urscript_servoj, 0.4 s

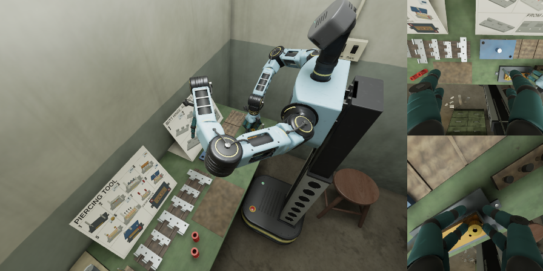R joints 70 41 -112 121 -124 69 31, 304 -118 68, -1 0 -100, -53 -85 0, 26, tips 19 -22 130, 19 20 130, -19 21 131, -19 -20 131. L joints 112 61 -100 114 -76 94 -37, 425 236 362, 0 0 -100, 0 -100 0, 112, tips 19 66 131, 19 -66 131, -19 -66 131, -19 66 131. Torso joints 790. Base. Camera 84 742 1002, 37 -54 -75, -87 -49 -8
servoj([1.2155, 0.7198, -1.9619, 2.1149, -2.1555, 1.2081, 0.5486]) # right
rq_move(195) # right
set_thumb([0.019, -0.022, 0.130]) # right
set_index([0.019, 0.020, 0.130]) # right
set_middle([-0.019, 0.021, 0.131]) # right
set_ring([-0.019, -0.020, 0.131]) # right
servoj([1.9595, 1.0604, -1.7435, 1.9971, -1.3312, 1.6466, -0.6421]) # left
rq_move(0) # left
set_thumb([0.019, 0.066, 0.131]) # left
set_index([0.019, -0.066, 0.131]) # left
set_middle([-0.019, -0.066, 0.131]) # left
set_ring([-0.019, 0.066, 0.131]) # left
set_torso([0.790])
set_base([0.000, 0.000, 0.0000])

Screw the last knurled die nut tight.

servoj([1.3628, 0.5888, -2.1116, 2.0854, -2.0925, 1.1149, -0.3448]) # right
rq_move(179) # right
set_thumb([0.019, -0.025, 0.131]) # right
set_index([0.019, 0.025, 0.130]) # right
set_middle([-0.019, 0.023, 0.131]) # right
set_ring([-0.019, -0.024, 0.131]) # right
servoj([1.9583, 1.0610, -1.7445, 1.9988, -1.3330, 1.6446, -0.6409]) # left
set_torso([0.791])
